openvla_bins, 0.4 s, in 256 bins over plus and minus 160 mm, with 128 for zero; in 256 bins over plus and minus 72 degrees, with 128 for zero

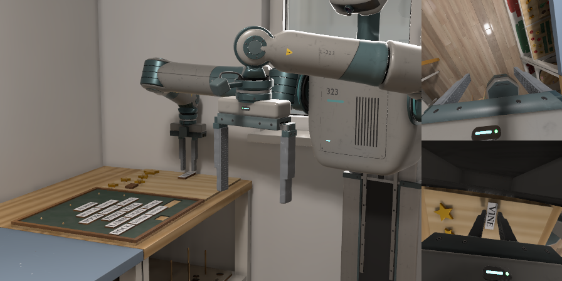R -82 100 2431, 0 98 18, 91 7 -40, 33. L 77 90 1189, 0 98 18, -78 -11 61, 128. Camera 572, 0 -98 -18

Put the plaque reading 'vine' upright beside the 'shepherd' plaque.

128 135 130 127 128 128 79 128 128 128 128 128 128 255
